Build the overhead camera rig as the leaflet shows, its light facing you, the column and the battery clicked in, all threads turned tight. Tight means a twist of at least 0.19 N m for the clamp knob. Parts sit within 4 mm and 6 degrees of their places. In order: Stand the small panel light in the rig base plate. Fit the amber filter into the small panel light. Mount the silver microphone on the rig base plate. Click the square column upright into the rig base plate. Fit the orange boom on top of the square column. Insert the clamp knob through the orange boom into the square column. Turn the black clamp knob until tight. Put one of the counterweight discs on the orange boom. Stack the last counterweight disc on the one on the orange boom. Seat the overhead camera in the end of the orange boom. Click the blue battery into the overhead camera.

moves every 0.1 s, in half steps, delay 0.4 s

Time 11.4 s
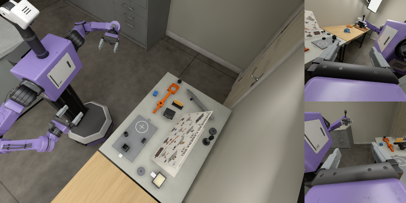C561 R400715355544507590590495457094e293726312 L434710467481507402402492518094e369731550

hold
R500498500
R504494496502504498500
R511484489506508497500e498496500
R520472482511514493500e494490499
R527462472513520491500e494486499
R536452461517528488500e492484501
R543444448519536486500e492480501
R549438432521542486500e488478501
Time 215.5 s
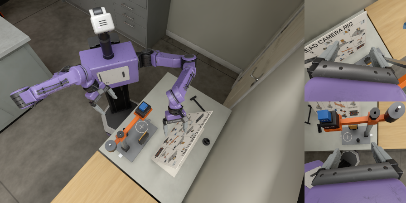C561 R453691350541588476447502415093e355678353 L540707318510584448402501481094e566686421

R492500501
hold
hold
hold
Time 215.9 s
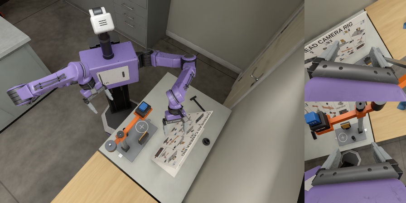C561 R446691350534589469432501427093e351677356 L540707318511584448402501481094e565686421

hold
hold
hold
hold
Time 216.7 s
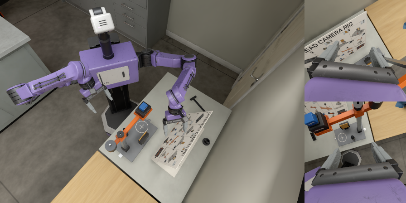C561 R446691350533589468430501429093e351676356 L540707318511584448402501481094e565686421

hold
hold
hold
hold
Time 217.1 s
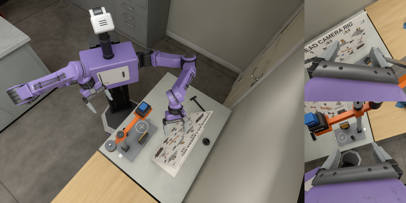C561 R446691350533589468430501429093e351676356 L540707318511584448402501481094e565686421

done
